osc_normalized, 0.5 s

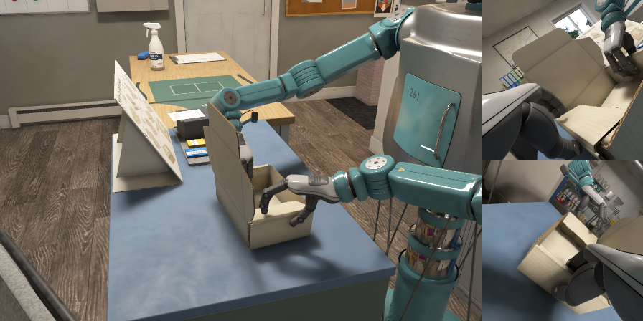R 558 -119 883, -1 5 -100, -4 100 5, 4, tips 15 37 124, 21 56 125, 5 57 125. L 538 111 931, 46 -23 -86, -81 29 -51, 56, tips 15 -11 124, 21 -82 125, 4 -82 125. Base. Camera 808 801 1430, -23 -86 -45, -97 26 0

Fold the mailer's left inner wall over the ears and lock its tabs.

[0.000, 0.000, 0.000, 0.000, 0.000, 0.000, 1.00, 0.000, 0.000, 0.000, 0.000, 0.000, 0.000, 0.000, 0.000, 0.000, -0.004, -0.041, 0.002, 0.020, -0.023, -0.516, -0.14, 0.000, 0.000, 0.000, 0.000, 0.000, 0.000, 0.000, 0.000, 0.000, 0.000, 0.000, 0.000]
